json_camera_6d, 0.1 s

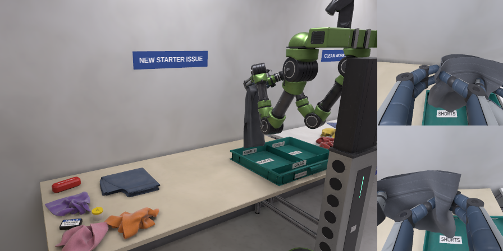R 490 -261 1919, -50 35 79, 81 -11 57, 1, tips 0 -8 141, 12 9 144, -12 11 144. L 400 -272 1860, -37 32 87, 88 -17 44, 0, tips 0 6 140, 12 -10 144, -12 -10 144. Base. Camera 815, 0 -96 -28
{"right": {"position": [0.490, -0.261, 1.919], "rotation": [-0.287, -0.931, 0.226, 0.814, -0.113, 0.569], "gripper": 0.001, "thumb": [0.000, -0.008, 0.141], "index": [0.012, 0.009, 0.144], "middle": [-0.012, 0.011, 0.144]}, "left": {"position": [0.400, -0.272, 1.860], "rotation": [-0.286, -0.931, 0.226, 0.884, -0.166, 0.437], "gripper": 0.000, "thumb": [0.000, 0.006, 0.140], "index": [0.012, -0.010, 0.144], "middle": [-0.012, -0.010, 0.144]}, "base": [0.000, 0.000, 0.000]}

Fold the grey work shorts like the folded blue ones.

{"right": {"position": [0.492, -0.261, 1.920], "rotation": [-0.287, -0.931, 0.226, 0.814, -0.113, 0.570], "gripper": 0.000, "thumb": [0.000, 0.015, 0.127], "index": [0.012, -0.011, 0.134], "middle": [-0.012, -0.010, 0.134]}, "left": {"position": [0.402, -0.272, 1.861], "rotation": [-0.286, -0.931, 0.226, 0.884, -0.166, 0.437], "gripper": 0.000, "thumb": [0.000, -0.014, 0.128], "index": [0.012, 0.010, 0.135], "middle": [-0.012, 0.010, 0.135]}, "base": [0.000, 0.006, 0.000]}
